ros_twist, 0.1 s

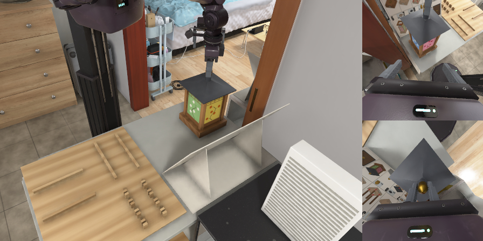R 503 8 266, 0 0 -100, -43 90 0, 26. L 410 201 267, 29 -58 -76, -90 -44 0, 110. Base. Camera 826 -838 814, -34 66 -67, 87 49 4

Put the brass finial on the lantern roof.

right_twist: {linear: {x: 0.000, y: 0.000, z: 0.000}, angular: {x: 0.00, y: 0.00, z: -2.02}}
right_gripper: {position: 0.000}
left_twist: {linear: {x: 0.000, y: 0.000, z: 0.000}, angular: {x: 0.00, y: 0.00, z: 0.00}}
left_gripper: {position: 0.110}
cmd_vel: {linear: {x: 0.000, y: 0.000}, angular: {z: 0.00}}
